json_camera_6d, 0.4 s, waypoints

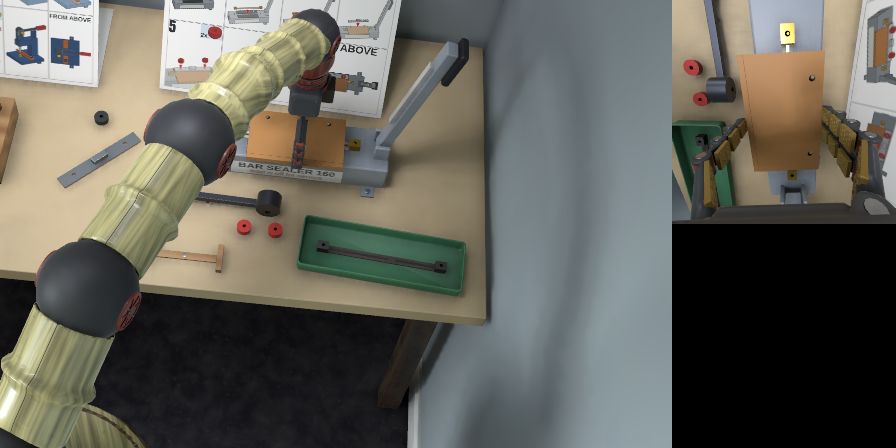R -64 -155 1903, -11 49 87, 6 -87 50, 102. Camera 1665, 11 -49 -86
{"arm": {"position": [-0.064, -0.155, 1.903], "rotation": [-0.992, -0.107, -0.062, 0.063, -0.866, 0.495], "gripper": 0.102}}

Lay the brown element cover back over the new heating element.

{"arm": {"position": [-0.065, -0.153, 1.907], "rotation": [-0.992, -0.108, -0.062, 0.063, -0.866, 0.497], "gripper": 0.100}}
